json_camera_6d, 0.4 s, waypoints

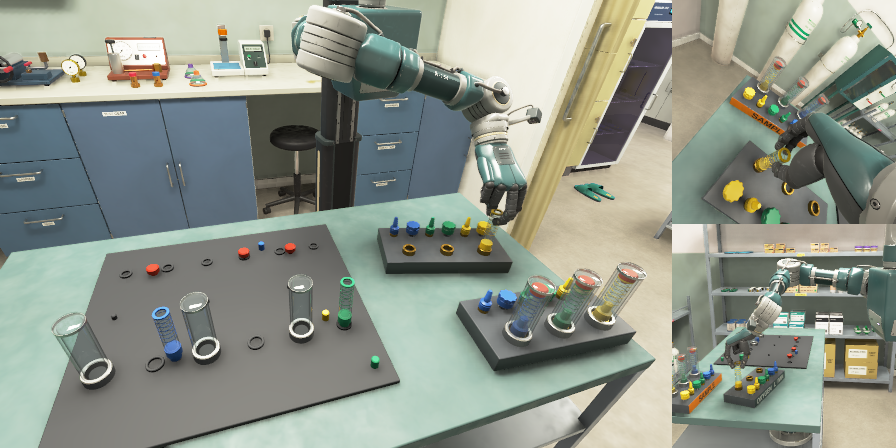R 319 -18 707, -2 84 54, 19 54 -82, 17, tips 15 29 124, 24 61 126, 6 62 125, -10 43 56, -22 42 51. Base. Camera 501, 4 -82 -57
{"arm": {"position": [0.319, -0.018, 0.707], "rotation": [0.981, -0.085, 0.172, 0.190, 0.536, -0.822], "gripper": 0.017, "thumb": [0.015, 0.029, 0.124], "index": [0.024, 0.061, 0.126], "middle": [0.006, 0.062, 0.125], "ring": [-0.010, 0.043, 0.056], "little": [-0.022, 0.042, 0.051]}, "base": [0.000, 0.000, 0.000]}

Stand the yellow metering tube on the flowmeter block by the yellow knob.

{"arm": {"position": [0.306, -0.047, 0.677], "rotation": [0.981, -0.085, 0.172, 0.191, 0.536, -0.823], "gripper": 0.038, "thumb": [0.015, 0.019, 0.124], "index": [0.024, 0.073, 0.126], "middle": [0.006, 0.073, 0.125], "ring": [-0.010, 0.041, 0.060], "little": [-0.021, 0.040, 0.054]}, "base": [0.000, 0.000, 0.000]}
